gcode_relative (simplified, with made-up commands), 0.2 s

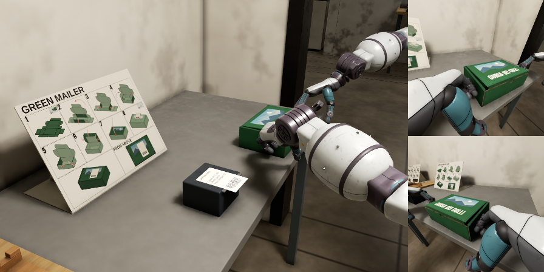R 605 -155 48, -8 56 -83, 99 13 -1, 69, tips 22 13 153, 29 101 154, 6 103 154. L 655 160 46, -21 -53 -82, -92 38 -1, 69, tips 21 -13 153, 29 -102 155, 6 -104 154. Base. Camera 477 1266 596, 34 -84 -42, -93 -38 0

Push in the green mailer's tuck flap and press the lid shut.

T1 G91 G1 X0.6 Y1.2 Z0.3 A0.0 B0.0 C0.0 S70.4
T1 M100 (index) 0.5 1.7 0.7
T2 G91 G1 X0.7 Y-0.8 Z0.3 A0.0 B0.0 C0.0 S70.6
T2 M100 (index) 0.7 -1.1 -0.2
